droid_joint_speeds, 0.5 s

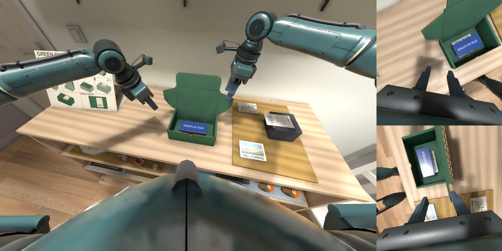R joints 101 38 -94 86 104 -86 -31, 520 -162 225, 1 17 -99, 98 -20 -2, 55. L joints 91 47 -87 108 84 -74 10, 497 142 192, 28 -23 -93, -78 -63 -7, 40. Torso joints 439. Base. Head -1 50. Camera 107 0 513, 65 -1 -76, -1 -100 0

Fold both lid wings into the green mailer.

[-0.04, -0.02, 0.03, -0.20, 0.01, -0.01, -0.18, 0.58, 0.02, -0.34, 0.07, -0.63, 0.32, -0.20, -0.98, 0.64, -0.001, 0.000, 0.000, 0.000, 0.00, 0.00]
